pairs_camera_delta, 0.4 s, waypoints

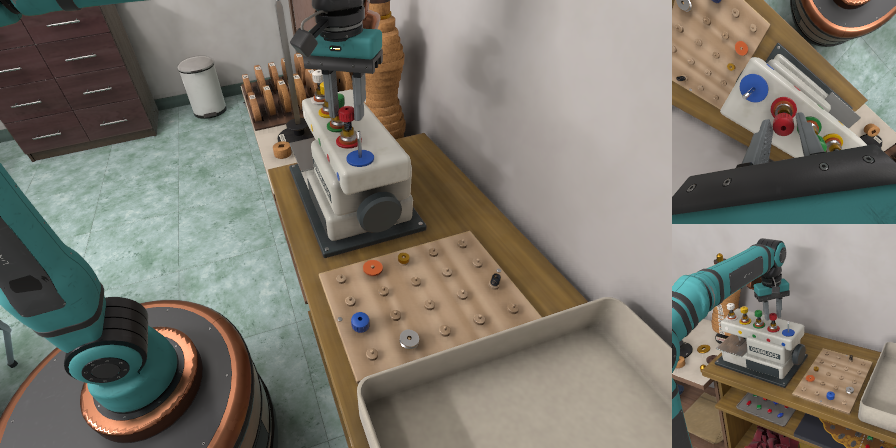R 17 -188 650, 8 74 67, -92 -20 33, 34. Camera 530, -8 -73 -67

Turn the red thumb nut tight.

position x=+0 y=+0 z=-1 rotation rx=-4.9 ry=-44.9 rz=-41.2
